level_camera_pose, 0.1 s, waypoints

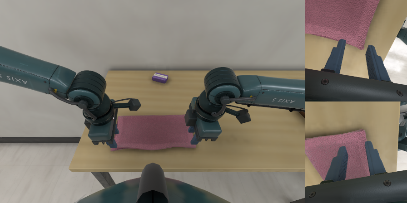R 128 388 241, -6 100 7, 2 7 -100, 30. L -120 390 234, 4 100 7, 4 7 -100, 35. Base. Head 0 45. Camera 446, 0 70 71, 100 0 0
R532597310494600507502507400030 L470598308504600507504507400035 B500500500 E500500

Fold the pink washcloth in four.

R543583313494600504503505400050 L470592311503600500540499409050 B500499500 E501500
